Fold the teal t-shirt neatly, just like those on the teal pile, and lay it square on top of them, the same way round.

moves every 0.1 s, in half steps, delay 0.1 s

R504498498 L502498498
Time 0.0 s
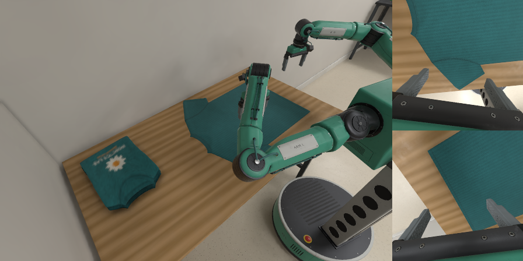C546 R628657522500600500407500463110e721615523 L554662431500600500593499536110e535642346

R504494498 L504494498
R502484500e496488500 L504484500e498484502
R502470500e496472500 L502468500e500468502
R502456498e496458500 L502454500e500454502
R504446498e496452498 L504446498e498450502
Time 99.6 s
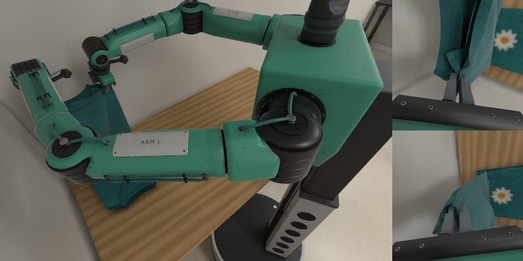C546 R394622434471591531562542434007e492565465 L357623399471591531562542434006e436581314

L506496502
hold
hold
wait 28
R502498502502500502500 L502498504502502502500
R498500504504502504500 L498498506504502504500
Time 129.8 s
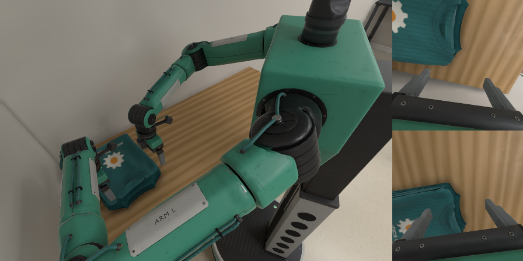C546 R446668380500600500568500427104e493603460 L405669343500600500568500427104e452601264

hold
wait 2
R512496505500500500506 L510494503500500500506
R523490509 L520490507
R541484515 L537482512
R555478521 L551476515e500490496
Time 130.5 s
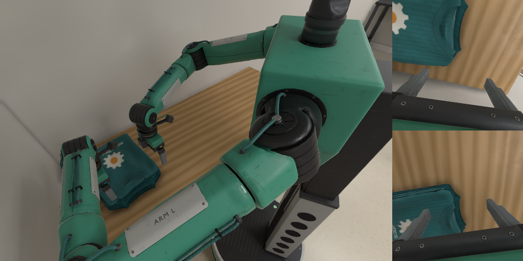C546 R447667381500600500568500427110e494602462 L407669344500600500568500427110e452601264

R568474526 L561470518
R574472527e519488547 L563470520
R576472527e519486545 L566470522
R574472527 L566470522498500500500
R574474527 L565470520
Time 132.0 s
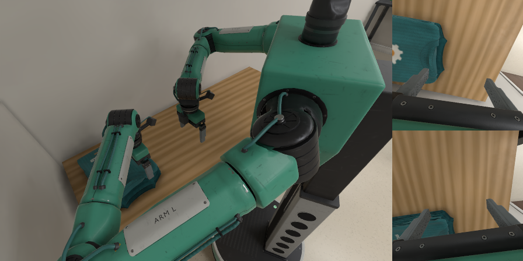C546 R485653395500600501568500427110e506597486 L441653355500600500568500427110e451598264

hold
hold
L502500502
hold
hold
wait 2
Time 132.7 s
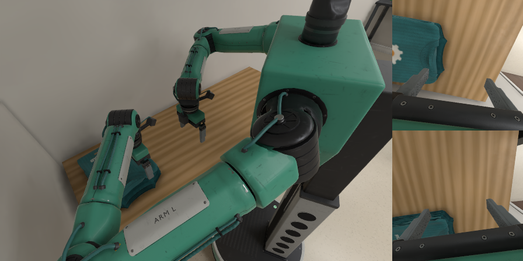C546 R485653395500600500568500427110e506597486 L441653355500600500568500427110e451598264

hold
hold
hold
hold
hold
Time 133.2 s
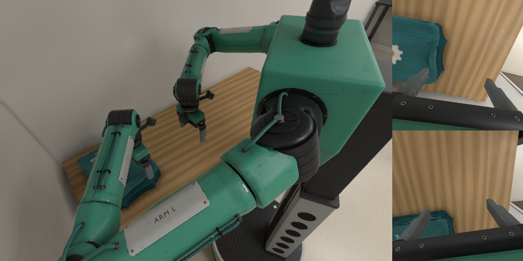C546 R486653395500600500568500427110e506597486 L441653355500600500568500427110e451598264

done
